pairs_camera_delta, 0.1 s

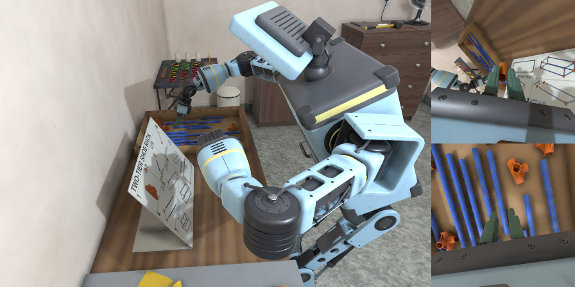R -199 -103 1447, -32 80 51, -5 -55 83, 19. L -2 43 948, 2 20 98, -68 72 -13, 15. Base. Camera 770, -3 -83 -55

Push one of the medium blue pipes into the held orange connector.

R: position x=+0 y=+15 z=+7 rotation rx=+0.1 ry=+0.1 rz=-0.2 | L: rotation rx=+0.0 ry=-0.1 rz=+0.1 grip=-15 | base forward=+0 left=+0 turn_left=+0.0
